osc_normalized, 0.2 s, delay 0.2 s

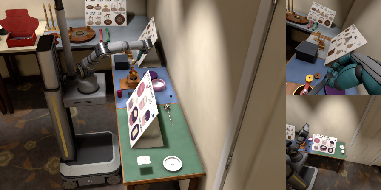R 427 133 222, -35 13 -93, 34 94 0, 11, tips 14 31 105, 20 55 106, 6 54 105. Base. Camera 222 -1627 1275, 10 78 -62, 99 -13 0

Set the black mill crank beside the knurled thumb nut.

[-0.075, -0.013, -0.063, 0.002, -0.009, 0.231, 1.00, 0.000, 0.000, 0.000, 0.000, 0.000, 0.000, 0.000, 0.000, 0.000, 0.000, 0.000, 0.000]
